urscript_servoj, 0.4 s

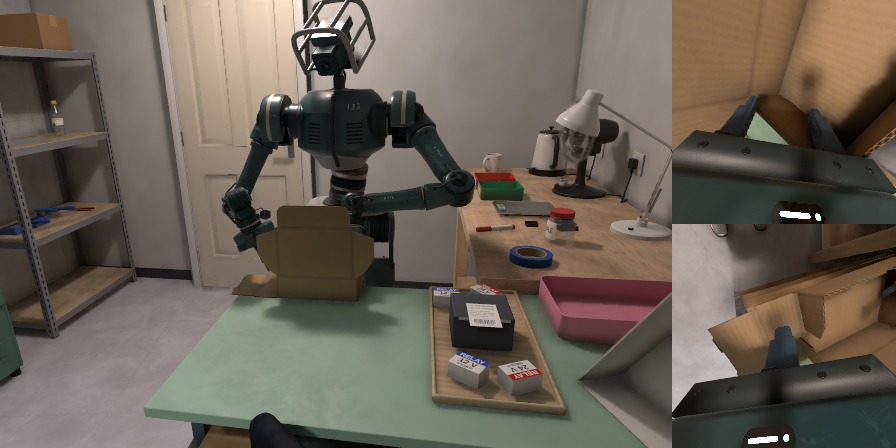R joints 17 23 -22 105 49 -98 32, 412 -140 887, 2 38 -92, -3 92 38, 0. L joints 51 32 -91 114 8 -88 5, 448 107 890, 67 11 -73, -73 -10 -68, 71. Torso joints 483. Base. Camera 1531 297 1393, -93 -20 -31, -20 98 -3
servoj([0.2954, 0.4083, -0.3849, 1.8369, 0.8581, -1.7179, 0.5516]) # right
rq_move(255) # right
servoj([0.8860, 0.5661, -1.5812, 1.9855, 0.1434, -1.5287, 0.0874]) # left
rq_move(91) # left
set_torso([0.483])
set_base([0.000, 0.000, 0.0000])

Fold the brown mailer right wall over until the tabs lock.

servoj([-0.0668, 0.5472, 0.0170, 1.9132, 1.1334, -1.4380, 0.2522]) # right
servoj([0.8807, 0.5673, -1.5746, 1.9658, 0.1799, -1.5045, 0.0821]) # left
rq_move(94) # left
set_base([0.000, 0.000, -0.0003])
